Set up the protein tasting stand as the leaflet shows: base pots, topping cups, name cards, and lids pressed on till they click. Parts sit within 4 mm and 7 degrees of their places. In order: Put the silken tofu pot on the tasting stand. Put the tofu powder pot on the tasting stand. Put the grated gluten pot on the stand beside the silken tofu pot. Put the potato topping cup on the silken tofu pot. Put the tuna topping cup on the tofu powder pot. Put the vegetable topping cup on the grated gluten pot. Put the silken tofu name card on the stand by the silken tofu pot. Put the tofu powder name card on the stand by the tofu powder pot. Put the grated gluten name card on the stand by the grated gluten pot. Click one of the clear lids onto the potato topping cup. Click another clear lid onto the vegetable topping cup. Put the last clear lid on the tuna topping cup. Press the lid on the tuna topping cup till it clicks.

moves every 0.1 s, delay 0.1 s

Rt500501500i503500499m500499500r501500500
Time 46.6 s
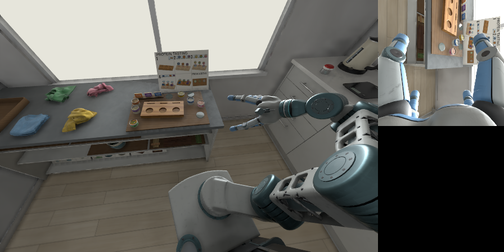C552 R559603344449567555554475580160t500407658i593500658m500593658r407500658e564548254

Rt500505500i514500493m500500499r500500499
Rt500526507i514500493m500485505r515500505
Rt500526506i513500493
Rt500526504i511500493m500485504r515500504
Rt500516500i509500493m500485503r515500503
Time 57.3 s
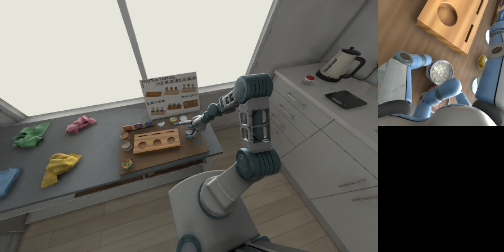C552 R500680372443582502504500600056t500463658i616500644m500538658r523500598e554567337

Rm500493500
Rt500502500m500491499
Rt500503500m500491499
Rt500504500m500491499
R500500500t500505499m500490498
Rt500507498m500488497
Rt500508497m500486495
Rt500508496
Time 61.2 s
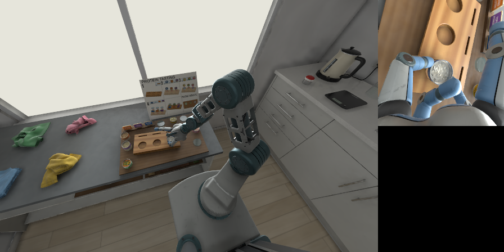C552 R471676355444582514522499597046t500466657i616500644m500531659r523500598e533559326

Rt500487500
Rt500495500m500507499
Rt500502500
Rm500503499
hold
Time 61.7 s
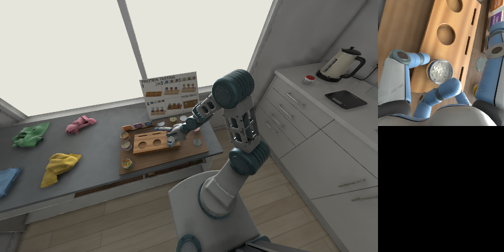C552 R471676355444582514522499597064t500457657i616500644m500541658r523500598e533559326

hold
hold
R503488499
R503477498
R488472495500501501500
R468475493
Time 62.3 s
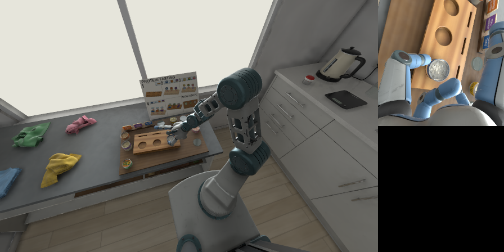C552 R469668355444582514523499597063t500459657i616500644m500541657r523500598e536555321

R453483492500501502500e484498491
R448491492500502502500
R447497492500502502500
R445500493500502502500
R445501493501501502500
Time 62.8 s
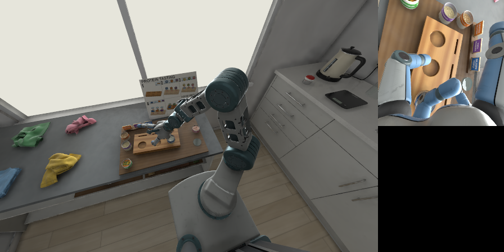C552 R446663351442580515525500597063t500459657i616500644m500541657r523500598e526555319

R446501493501501502500
R447501493501502502500
R447502493501502503500e464513500
R449503494e465515500
R453505495500501502500e466516501
